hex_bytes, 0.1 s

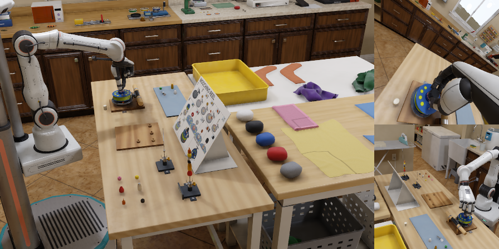R -380 876 2068, 2 100 1, 1 -1 100, 25, tips 22 44 176, 34 90 178, 9 90 178, -14 57 91, -30 56 82. Base. Camera 999, -1 48 88, 100 2 0

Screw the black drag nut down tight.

7FB8018018057FE8C5ED78018217EF7F37DD7F78007EA7FA7FA8007EC8038017EE800800800
